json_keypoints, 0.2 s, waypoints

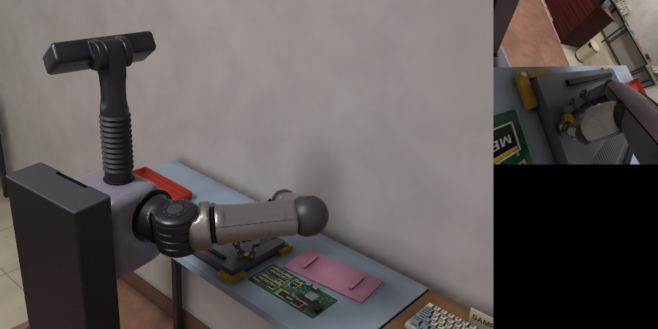R 417 -74 42, -1 0 -100, -35 94 0, 10, tips 13 26 104, 20 47 105, 6 50 105, -9 36 47. Base. Camera -711 -957 991, 71 56 -43, 63 -78 3
{"arm": {"points": [418.8, -74.5, 162.0, 422.7, -88.4, 41.9, 412.2, -60.6, 42.1], "thumb": [13.0, 26.4, 104.2], "index": [19.7, 47.5, 104.6], "middle": [5.9, 49.9, 105.1], "ring": [-8.7, 35.8, 47.2]}, "base": [0.0, 0.0, 0.000]}

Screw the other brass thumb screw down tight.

{"arm": {"points": [419.3, -74.5, 163.0, 422.5, -83.8, 43.0, 415.5, -65.1, 43.0], "thumb": [11.9, 38.0, 100.7], "index": [18.7, 43.5, 103.2], "middle": [4.8, 43.0, 102.2], "ring": [-8.6, 35.8, 47.1]}, "base": [0.1, -0.1, 0.000]}
